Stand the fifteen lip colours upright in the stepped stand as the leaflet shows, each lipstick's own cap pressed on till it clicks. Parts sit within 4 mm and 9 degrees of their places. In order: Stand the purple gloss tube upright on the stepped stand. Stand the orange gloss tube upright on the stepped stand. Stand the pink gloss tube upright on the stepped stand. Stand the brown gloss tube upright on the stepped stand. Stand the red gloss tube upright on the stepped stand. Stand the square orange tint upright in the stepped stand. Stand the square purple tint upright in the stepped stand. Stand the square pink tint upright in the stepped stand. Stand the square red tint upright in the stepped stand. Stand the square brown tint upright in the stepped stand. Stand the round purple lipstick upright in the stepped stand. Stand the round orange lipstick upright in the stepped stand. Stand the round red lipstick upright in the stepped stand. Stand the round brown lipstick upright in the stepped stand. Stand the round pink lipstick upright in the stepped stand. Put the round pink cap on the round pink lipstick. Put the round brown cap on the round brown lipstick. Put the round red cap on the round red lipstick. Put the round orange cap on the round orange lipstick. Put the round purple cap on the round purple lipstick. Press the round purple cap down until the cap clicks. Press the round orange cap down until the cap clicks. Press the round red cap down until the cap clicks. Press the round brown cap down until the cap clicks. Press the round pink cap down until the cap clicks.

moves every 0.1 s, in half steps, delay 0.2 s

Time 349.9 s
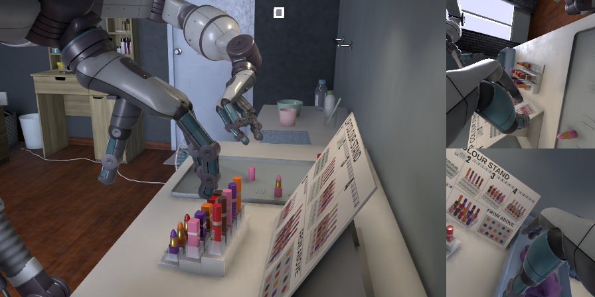C517 R478554387500600500598500478119t521486652i530630654m506630655e368496313 L522575518547577457567502575014t521466653i523418655m508446593e445493636

L596510584499490496500
L597512582498488494500e516506489
L601514579498488494500e521504485
L602516576499488496500e529508479
L603524572499490496500
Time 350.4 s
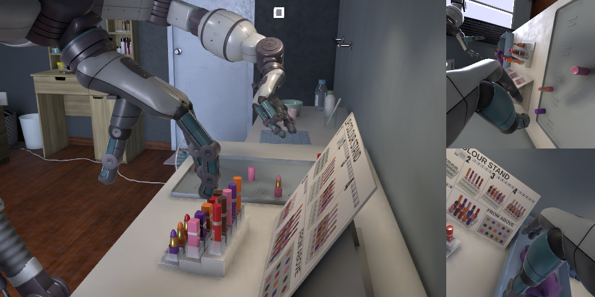C517 R478554388500600500598500478119t521486652i530630654m506630655e368496313 L547578540553574459560501580014t521466653i523418655m508446593e448495634

L605524567500488494500e537538470
L605532565500488494500e536562466
L599540558499488496500e534574461
L578552546499490496500e532574459
L553558530e522566462
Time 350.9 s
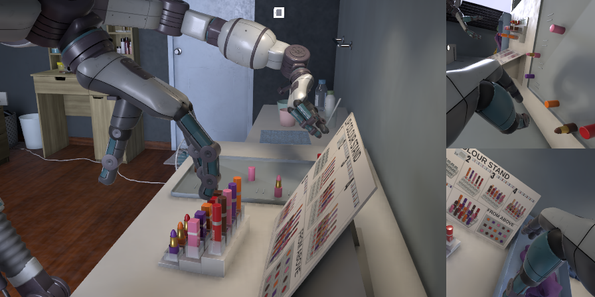C517 R478554387500600500598500478119t521486652i530630654m506630655e368497313 L574585558558572463553501585014t521466653i523418655m508446593e458508625

L525554513501496498500e510554476
L509538503e500536487
L499524498e495520497
L500504500501498498500
hold
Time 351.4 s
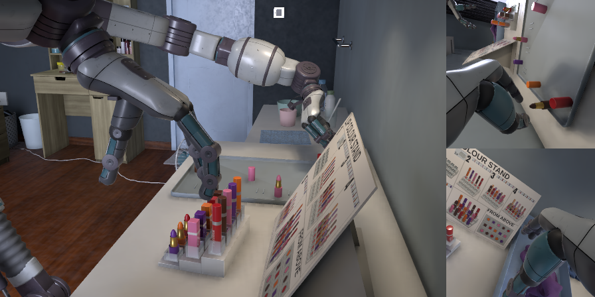C517 R478554387500600500598500478119t521486652i530630654m506630655e368497313 L581596563560571464551501586014t521466653i523418655m508446593e461520619

hold
L499514498
L499528496e500526492
L499540498e498542486
L500542500e497544484
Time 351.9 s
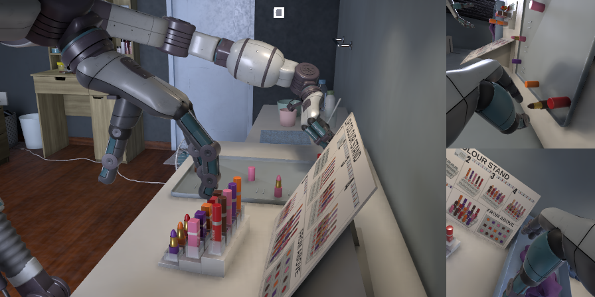C517 R478554387500600500598500478119t521486652i530630654m506630655e368497313 L581599562561571465550500586014t521466653i523418655m508446593e461522619

L500536500e500534485
L500526500e500524492
L499512498
L499506498
hold
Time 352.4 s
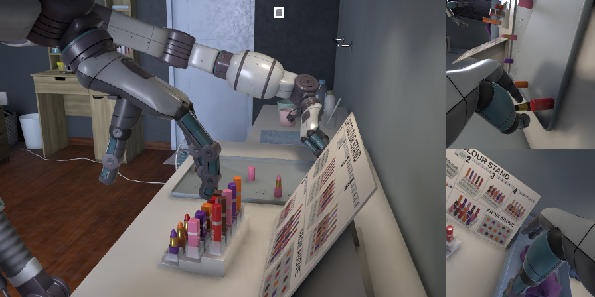C517 R478554387500600500598500478119t521486652i530630654m506630655e368497313 L581607562561571465550500586014t521466653i523418655m508446593e460530616

hold
L500500500t500498500i500501500
Lt500495500i501505500
Lt500495500
Lt500495500i501505500
Lt500495500i500505500
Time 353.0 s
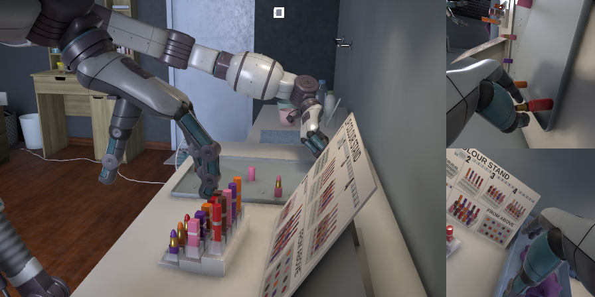C517 R478554387500600500598500478119t521486652i530630654m506630655e368497313 L581607562561571465550500586009t522462653i524421655m508446593e460530616

Lt500496500i500504500
Lt499496500i500505500
Lt499500500i500501500
Lt500497499i500504499m500500499
Lt501493498i501507498m500501496
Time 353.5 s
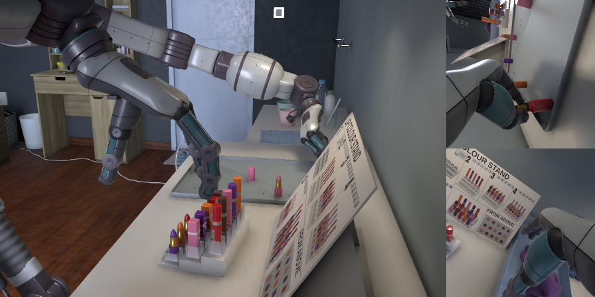C517 R478554387500600500598500478119t521486652i530630654m506630655e368497313 L581607562561571465550500586002t521458654i524426655m508446593e460530616

L500496500t501491497i501508497
L500472500t501491497i501508497m500500496
L494444495i501508498m500500496
L473426479501502498500t501491498i501509498m500500496
L446430458503506497500m500500496e461458551
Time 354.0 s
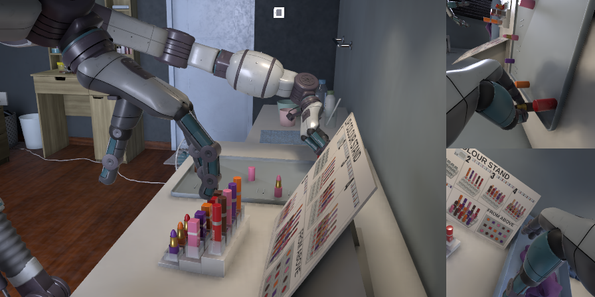C517 R478554387500600500598500478119t521486652i530630654m506630655e368497313 L581601562561571465550500587000t521457653i524427655m508446588e459527618

L421452438503508495500m500500496e453460554
L407476426502508493500m500500496e454472547
L398496418502508493500e454480541
L398500418503510495500t502491497m500499497e458480535
L396502418503510495500
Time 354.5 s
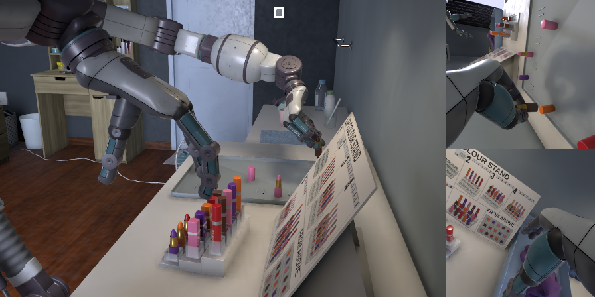C517 R478554387500600500598500478119t521486652i530630654m506630655e368496313 L561590546563569464554494584000t521457653i524427655m509446582e447518631

L398500418503508495500
L398502416503508495500m500499498
L398502418503508495500
L398502418503508497500e490488509
L399502420503508497500e499490502
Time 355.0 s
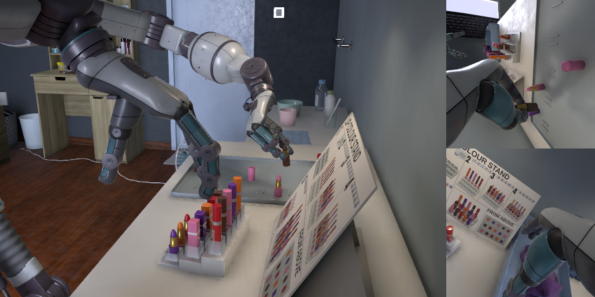C517 R478554387500600500598500478119t521486652i530630654m506630655e368497313 L535591524564567463559488580001t521457653i524427655m509444579e440515636

L401500419501508496500e504494499
L398502418501508496500
L398500418503508495500
L398500418503508497500
L398502418503508497500
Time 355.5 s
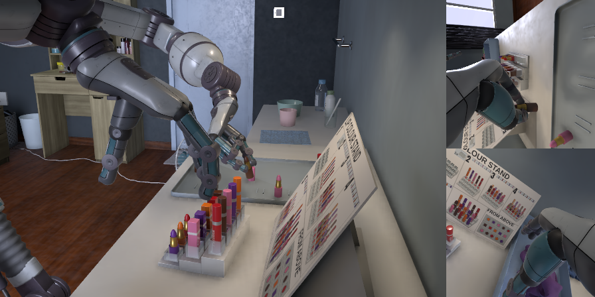C517 R478554387500600500598500478119t521486652i530630654m506630655e368497313 L508591502565565461563483576001t521457653i524427655m509444578e442514636

L398502418503508495500
L400500417504508493500
L402502417504508493500
L407508413506510492500
L424516412506510492500
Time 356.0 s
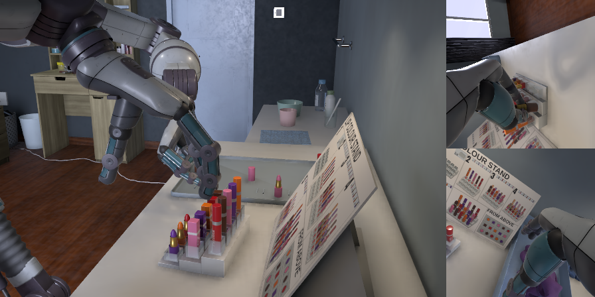C517 R478554387500600500598500478119t521486652i530630654m506630655e368497313 L482591481565563458567477570001t521457653i524427655m509444578e448526628

L474528426503508495500
L524538449501504498500
L546536472e528510467
L537524485
L521512494
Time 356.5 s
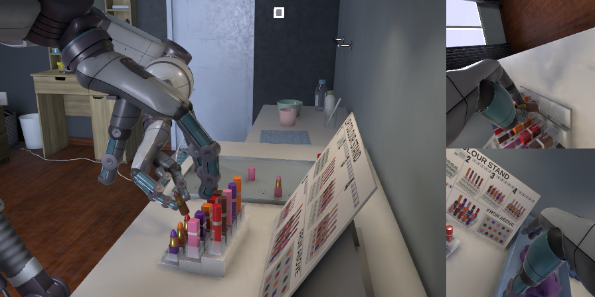C517 R478554387500600500598500478119t521486652i530630654m506630655e368497313 L478598464566562457570472566001t521457653i524427655m509444578e457540613

hold
hold
hold
Lt503491498
L501504502
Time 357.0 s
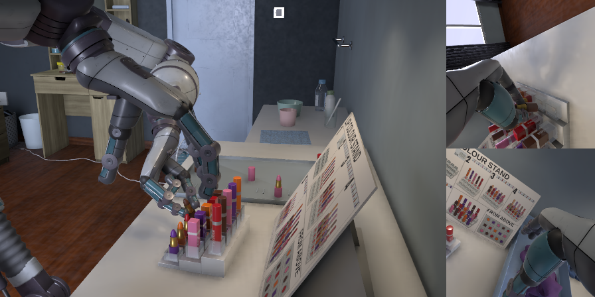C517 R478554387500600500598500478119t521486652i530630654m506630655e368497313 L481600463566562457570472566001t521457653i524427655m509444578e459539612

L499510502499500498500
L498512501
L496510499
L494504495
L492502494
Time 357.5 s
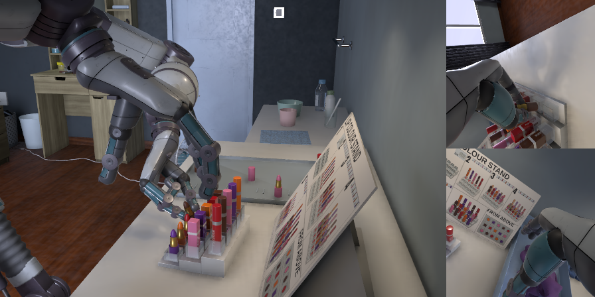C517 R478554387500600500598500478119t521486652i530630654m506630655e368497313 L480602463566561457570472566001t522457653i524427655m509444578e458541612

L493502496
L496504499496500507500
L503504503490502516500
L510502505488502522500
L512504507488500524500
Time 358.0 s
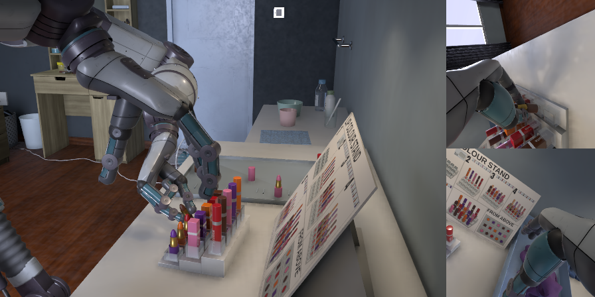C517 R478554387500600500598500478119t521486652i530630654m506630655e368497313 L479603463563563454571477567001t521457653i524427655m509444578e458540613

L512504507488500522500
L512506507489500520500
L512504507489500520500
L510506505491500517500
L509508503493500512500
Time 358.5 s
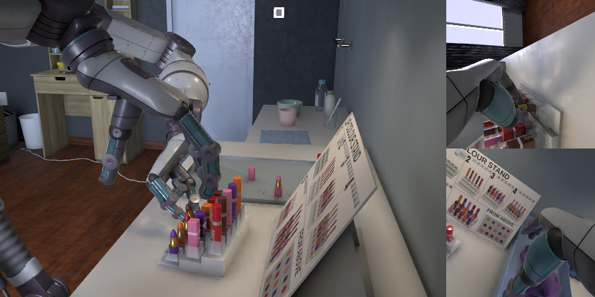C517 R478554387500600500598500478119t521486652i530630654m506630655e368497313 L482604464550569448573498568001t522457653i524427655m509444578e460533615

L505508503496500507500
hold
hold
Lt501492498
Lt501496499i501504499
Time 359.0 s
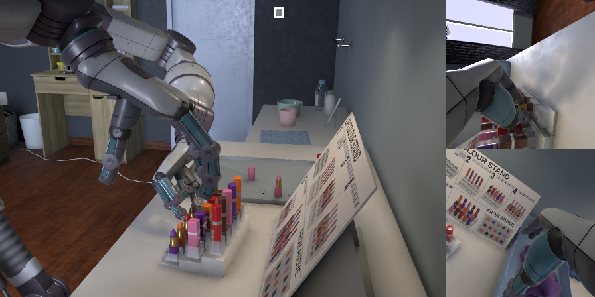C517 R478554387500600500598500478119t521486652i530630654m506630655e368497313 L483605465546570446573505568001t523457653i524427655m509444578e459532616

Lt501500500i500499500
Lt500501500
hold
Lt500501500i500499500
Lt500501500
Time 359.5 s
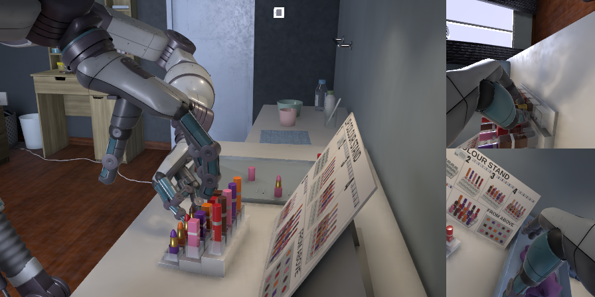C517 R478554387500600500598500478119t521486652i530630654m506630655e368497313 L483605465546570446573505568003t523458653i524426655m509444578e459532616

Lt500505500i499494500m500500502
Lt499508500i499492500m500501506
Lt499506500m500501505
Li499497500m500501508
Lm500499505
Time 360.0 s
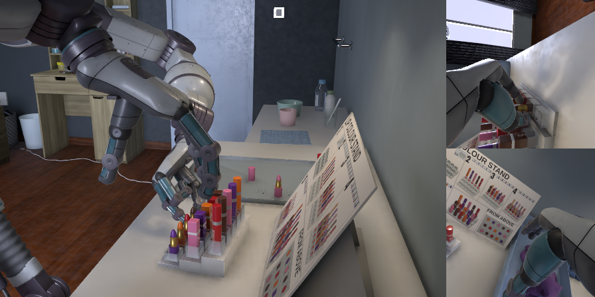C517 R478554387500600500598500478119t521486652i530630654m506630655e368497313 L483605465546570446573505568013t522465653i523418655m509445583e459532616

Lm500498505
Lm500500503
Lm500500503
hold
Lm500500502
L500502500
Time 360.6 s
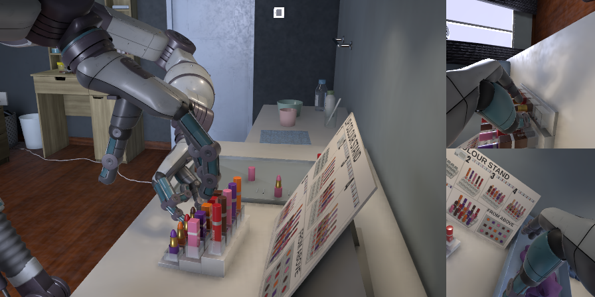C517 R478554387500600500598500478119t521486652i530630654m506630655e368497313 L483605465546570446573505568014t522466653i523417655m509445591e459532616

hold
Lm500501501
Lm500501501
L500490500
L500474500
L502450501500502500500e506470507
L506430507
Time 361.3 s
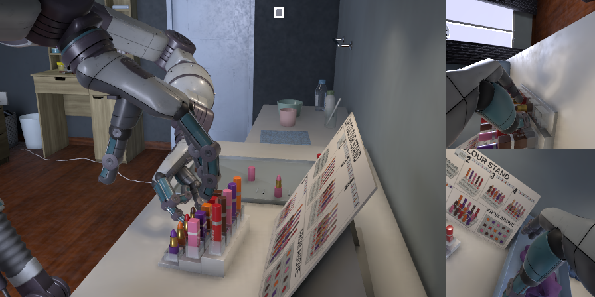C517 R478554387500600500598500478119t521486652i530630654m506630655e368497313 L483604465546570446573505568014t522466653i523418655m509446593e459531616

L525418522504510501500e495470518
L544420541507520502500e487480520
L565432558507528502500
L579448570507532502500
L586468577509534502500
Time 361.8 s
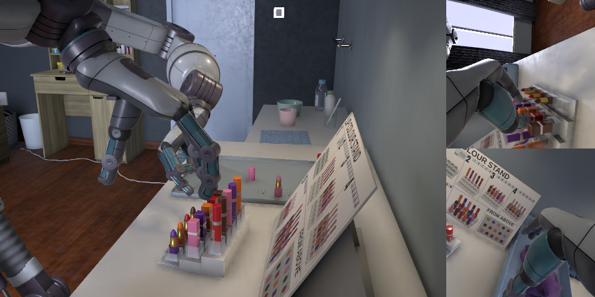C517 R478554387500600500598500478119t521486652i530630654m506630655e368496313 L489586471540572443579503561014t522466653i523418655m509446593e458524621

L589478580509532502500e513484494
L590488579509530502500e521486485
L592494579509528502500e525490480
L590504579509528502500e529496472
L591508581509530502500e535496464
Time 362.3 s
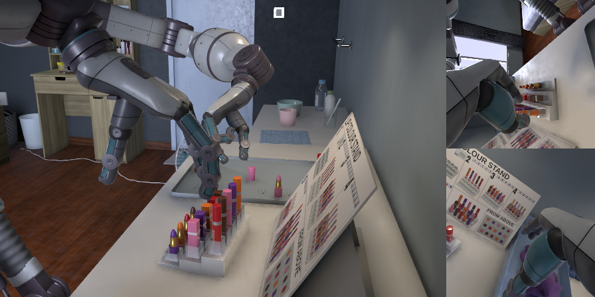C517 R478554387500600500598500478119t521486652i530630654m506630655e368496313 L510579491523576439593501536014t522466653i523418655m509446593e461520619

L590520579511534501500e546498451
L589532576513538500500e554502436
L572550558513532500500e548510436
L546562536510522499500e533516449
L520566519508512498500e517520468
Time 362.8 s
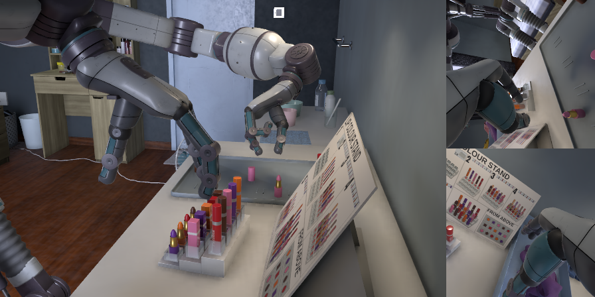C517 R478554388500600500598500478119t521486652i530630654m506630655e368496313 L531583512503580440600501507014t522466653i523418655m509446593e472521606

L507552508504504499500e507516483
L501532502
hold
hold
L500502500
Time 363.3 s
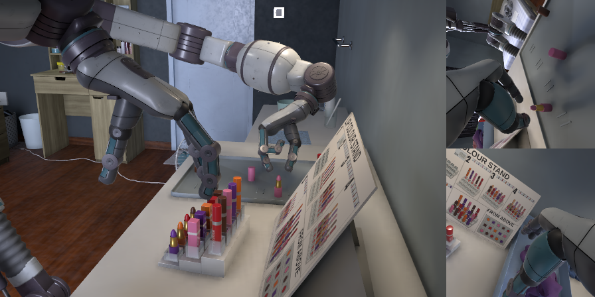C517 R478554388500600500598500478119t521486652i530630654m506630655e368496313 L535596515499582442600501499014t522466653i523418655m509446593e474525602

L500516500
L501530502
L501540502
L500540500
L499534498
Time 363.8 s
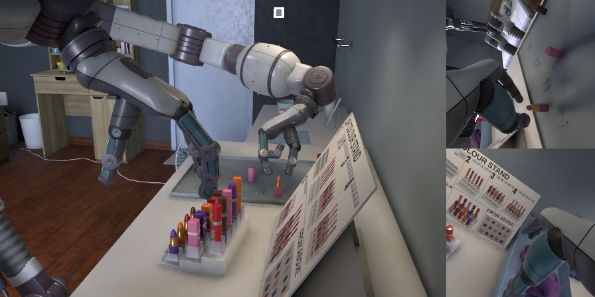C517 R478554387500600500598500478119t521486652i530630654m506630655e368497313 L535600515499582442600501499014t522466653i523418655m509446593e474527600

L500526500
L500514500
hold
hold
hold
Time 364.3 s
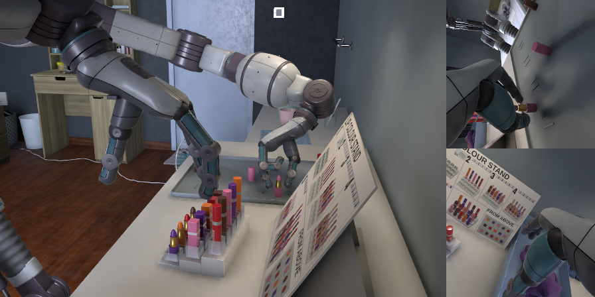C517 R478554387500600500598500478119t521486652i530630654m506630655e368496313 L535606515499582442600501499014t522466653i523418655m509446593e474530599

Lt500498500i501504500
Lt500494500i501507500
Li501507500
Lt500495500i501507500
Lt500495500i501507500
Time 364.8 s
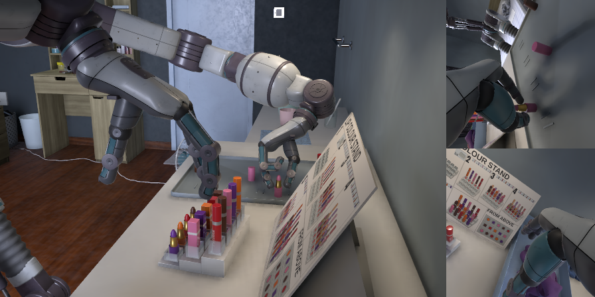C517 R478554387500600500598500478119t521486652i530630654m506630655e368496313 L535606515499582443600501500007t522462654i524423655m509446593e474530599

Lt500495500i501507500
Lt499499499i500503499
Lt500496498i501506497m500500499
Lt501492497i501509496m500501496
Lt502489497i502510497
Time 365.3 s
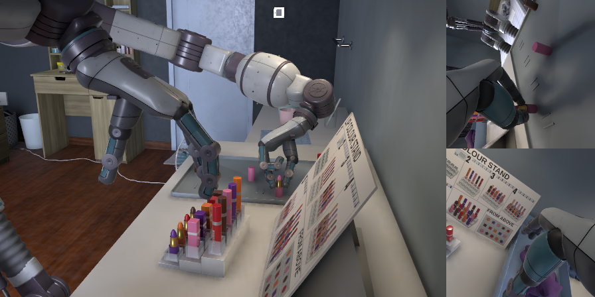C517 R478554387500600500598500478119t521486652i530630654m506630655e368497313 L535606515499582443600501500002t521460653i524428655m509446593e474530599

L500496500t501493498i501506498m500500496
L500472500t501496499i501504499m500500496e502482508
L495444497i500504499m500500496e499472517
L478424483496492499500t501495499m500500496e484470536
L454424466489484499500m500499497e468478553
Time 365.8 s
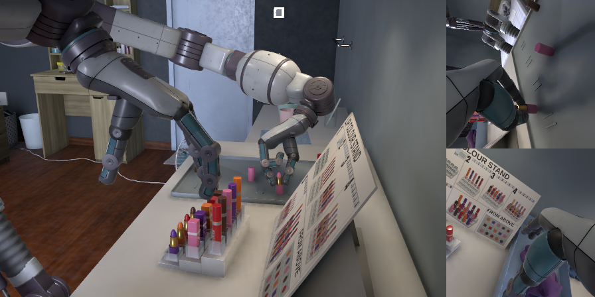C517 R478554387500600500598500478119t521486652i530630654m506630655e368497313 L535601515499582443600501500001t521459653i524428655m509446586e474527601

L426448449483476499500t501494499i501506498e451492567
L405478432479472500500t501493499i501507498m500499498e441508568
L396492425479472500500t501492498i501508497m500499497e441512561
L396496423479472500500t501491498e445512552
L395496421479472500500t502491497i502509497m500499497e449512545
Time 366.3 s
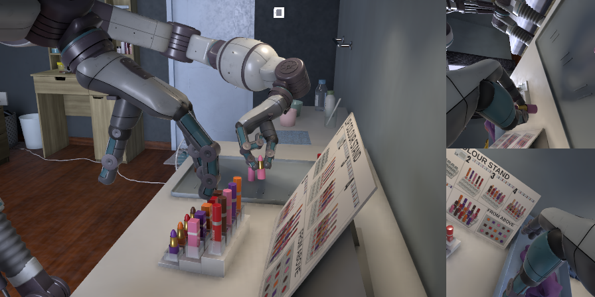C517 R478554388500600500598500478119t521486652i530630654m506630655e368497313 L517589500514574435598500520001t521459653i524429655m509445582e462525616

L393496421479472500500e453514537
L391500422477470501500e453516533
L397508426475468499500e456522528
L423532446479474498500e463532517
L452556466485482498500e474542504
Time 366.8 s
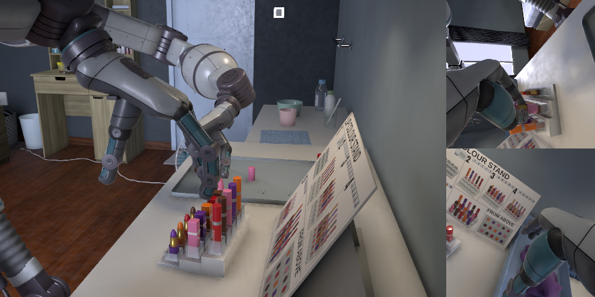C517 R478554387500600500598500478119t521486652i530630654m506630655e368496313 L491589480533563429589505546002t522458653i525429655m509444579e451528625

L479558485e482536497
L493548496496498501500e490526495
L499526498e496514495
L498510499498500501500t501494498i500506498e499506498
L500502500t501497499i500504499m500501501e500502500
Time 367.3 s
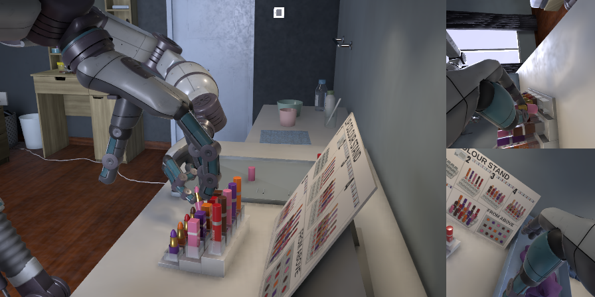C517 R478554387500600500598500478119t521486652i530630654m506630655e368496313 L485600475539558428585508552002t522458653i525429655m509444579e447535625

Lm500501502
Lt501496499m500501503
Lm500501503
L500502500
L498506499501500502500
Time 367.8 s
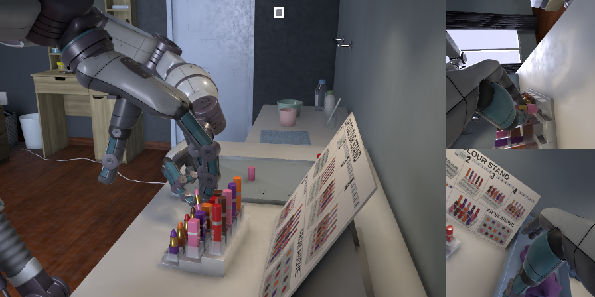C517 R478554387500600500598500478119t521486652i530630654m506630655e368497313 L485600475539557428585508552002t522459653i524428655m509445582e447535625

L498508499501502504500
L498508499
L501506502500500500500
L497506505
L496504507
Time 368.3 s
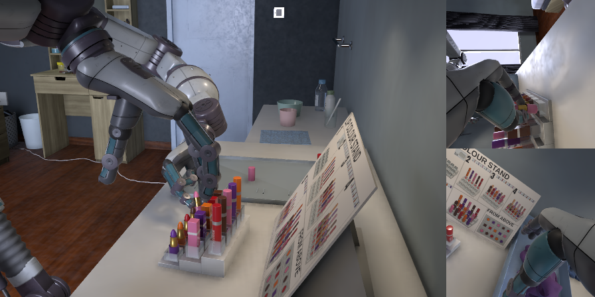C517 R478554387500600500598500478119t521486652i530630654m506630655e368497313 L485602475538558428585509552002t522459653i524428655m509446583e447536624

L494502508
L497502505505500503500
L502502499512500507500
L505500490520500511500m500500501
L507500488522500512500
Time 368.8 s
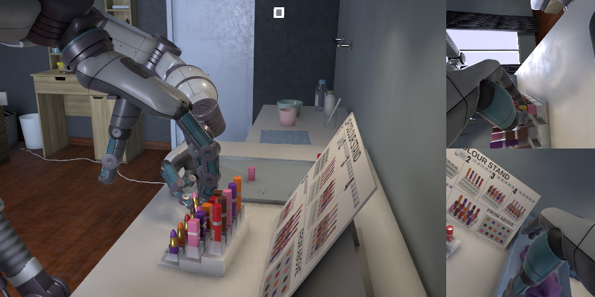C517 R478554388500600500598500478119t521486652i530630654m506630655e368497313 L484603476537561430585509552001t522459653i524428655m509446583e448535624

L506500486522500512500t501495499i500505498
L507502488522500512500t501496500i500504499m500499499
L507502488522500510500e543480468
L505504488519500509500t501495499i501505499
L506504492515500508500t501496499i501504499
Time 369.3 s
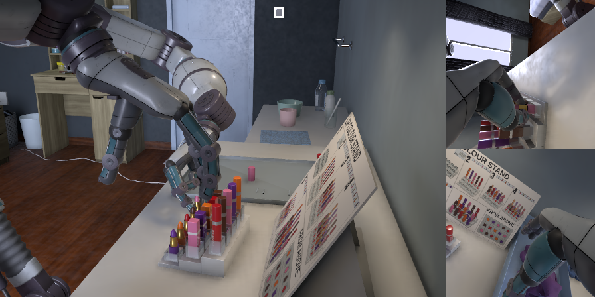C517 R478554387500600500598500478119t521486652i530630654m506630655e368497313 L485604474529577444584507554001t522459653i524429655m509445583e459531617

L505506494510500505500
L501504498505500503500m500501501
Li500504499
hold
hold
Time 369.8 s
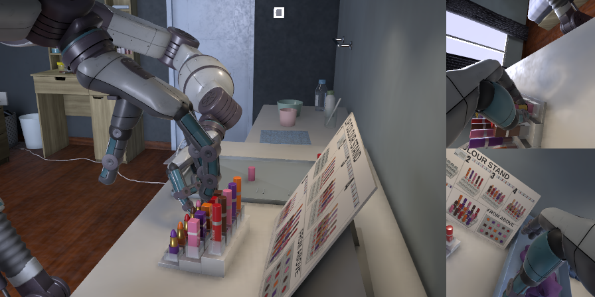C517 R478554387500600500598500478119t521486652i530630654m506630655e368496313 L486605473526582450584506554001t523458653i524429655m509445583e463530613

Lt500498499i500502499
Lt500499500i500501500
Lt501500500i501500500
Lt500501500i500499500
hold
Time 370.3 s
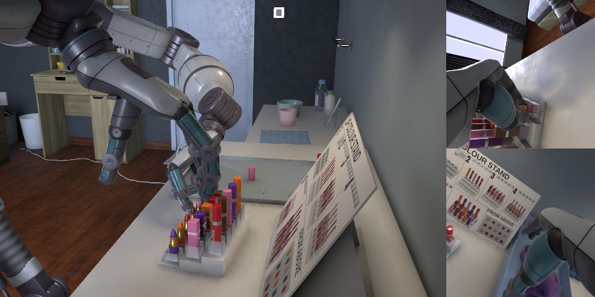C517 R478554387500600500598500478119t521486652i530630654m506630655e368496313 L486605473526582450584506554002t522459653i524428656m509446583e463530613

Lt500501500i500499500
Lt500503500i499496500
Lt500507500i499491499m500500503
Lt499510500i498489499m500502504
Lt499507500m500502505
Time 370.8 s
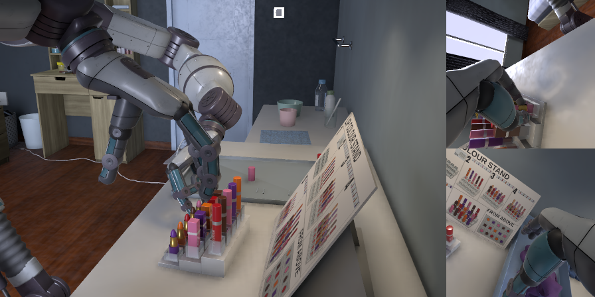C517 R478554387500600500598500478119t521486652i530630654m506630655e368496313 L486605473526582450584506554008t522463653i524423655m509446584e463530613

Lt499503500m500501504
hold
Lm500499502
Lm500499502
Lm500499502
Lm500499502
hold
L502502499
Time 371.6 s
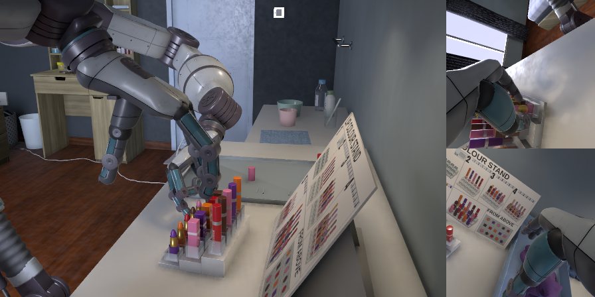C517 R478554387500600500598500478119t521486652i530630654m506630655e368496313 L486605473526582450584506554018t521469653i523415655m509446592e463530613

L502496499
L500480500
L501460504
L503440510e499468517
L512434526500498500500e491460526
L528448558502494499500e471460544
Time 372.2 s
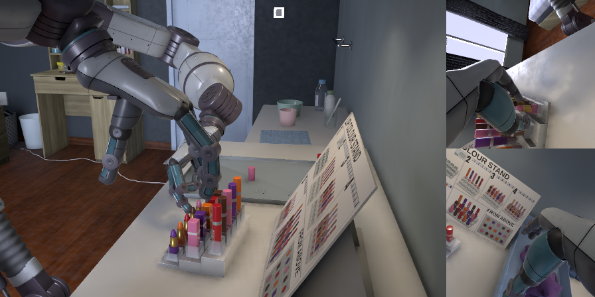C517 R478554387500600500598500478119t521486652i530630654m506630655e368496313 L486600473526582450584506554019t521469653i523415655m509446592e463526615

L541472590501492498500e452468556
L548488605501492498500e445470560
L548496607499492498500e445470554
L550500604502492499500e449472546
L549500602502492499500e452474541
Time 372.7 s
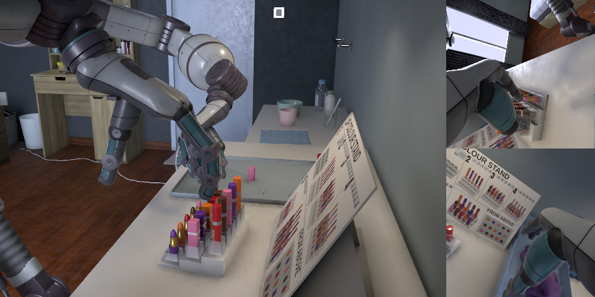C517 R478554388500600500598500478119t521486652i530630654m506630655e368497313 L495590492531582452581504559019t521469653i522415655m509446592e451517628

L549500602502492499500e455476537
L550500604501492498500e458474533
L548500607503492497500
L548502607503492497500
L550504604503490497500
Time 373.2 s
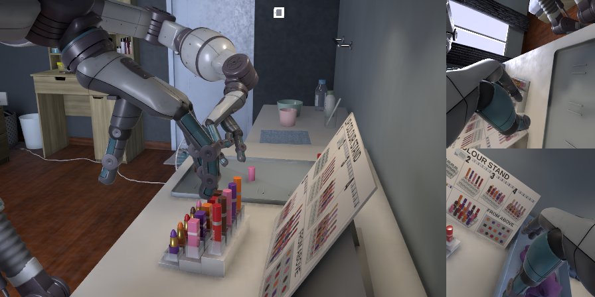C517 R478554387500600500598500478119t521486652i530630654m506630655e368497313 L508590520535582455576503565019t521469653i523415655m509446592e440510638

L544514593503490497500
L533534569501492498500
L518552540502496499500
L509552516
L503536503502498499500e507504496
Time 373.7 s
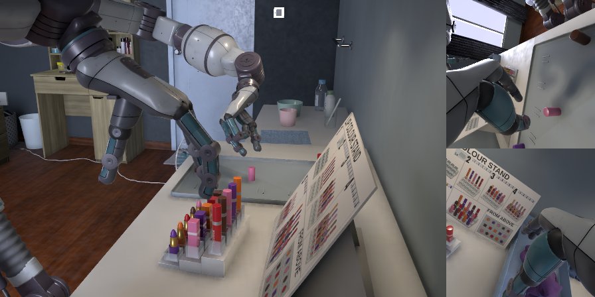C517 R478554388500600500598500478119t521486652i530630654m506630655e368497313 L518594543539582459572501570019t521469653i523415655m509446592e434510641

L500518500
L500504500
hold
hold
L500510500
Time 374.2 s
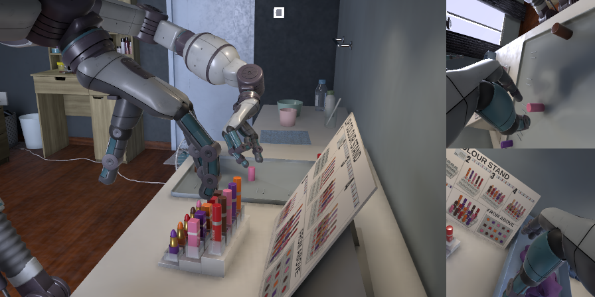C517 R478554387500600500598500478119t521486652i530630654m506630655e368497313 L519601544540582460571500571019t521469653i523415655m509446592e435510640

L500522500
L500530500
L500530500
L500524500
L500518500
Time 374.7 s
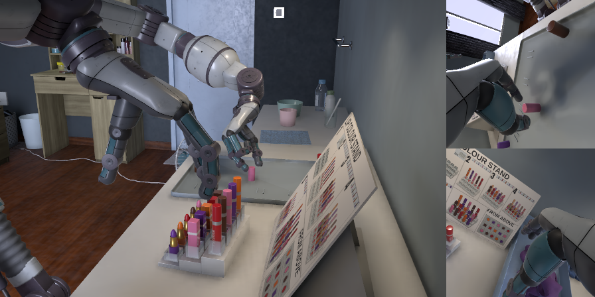C517 R478554387500600500598500478119t521486652i530630654m506630655e368497313 L519605544540582460571500571019t521469653i523415655m509446592e436512639

hold
hold
L500500500
hold
Lt500498500i500501500
